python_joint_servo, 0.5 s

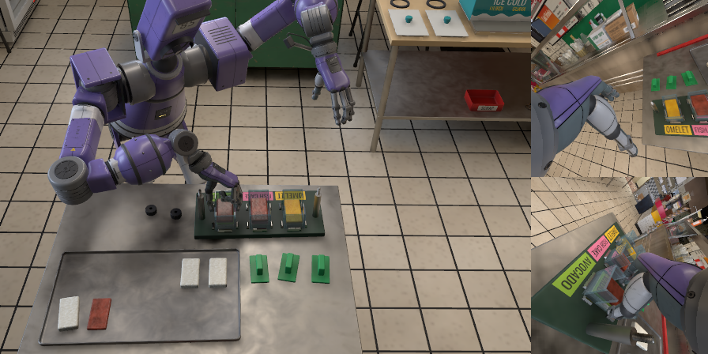R joints 114 36 -82 127 51 -72 23, 477 -1 882, 32 -17 -93, 45 89 0, 35, tips 15 12 125, 15 81 126, 6 43 74, -10 41 66. L joints 20 123 39 105 107 -70 35, 500 294 1132, 0 0 -100, -100 0 0, 96, tips 15 12 123, 21 -106 124, 4 -106 125, -13 -107 122. Torso joints 316. Base. Camera 1419 -445 2019, -61 37 -70, 50 87 3
right.servo_j([1.983, 0.632, -1.426, 2.217, 0.891, -1.251, 0.403])
right.gripper.move(0.035)
right.move_thumb(0.015, 0.012, 0.125)
right.move_index(0.015, 0.081, 0.126)
right.move_middle(0.006, 0.043, 0.074)
right.move_ring(-0.010, 0.041, 0.066)
left.servo_j([0.353, 2.146, 0.679, 1.826, 1.860, -1.221, 0.617])
left.gripper.move(0.096)
left.move_thumb(0.015, 0.012, 0.123)
left.move_index(0.021, -0.106, 0.124)
left.move_middle(0.004, -0.106, 0.125)
left.move_ring(-0.013, -0.107, 0.122)
torso.move(0.316)
base.move(0.000, 0.000, 0.000)

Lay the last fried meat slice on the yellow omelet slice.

right.servo_j([2.126, 0.614, -1.320, 2.193, 1.103, -1.333, 0.367])
right.move_middle(0.006, 0.043, 0.073)
right.move_ring(-0.010, 0.041, 0.065)
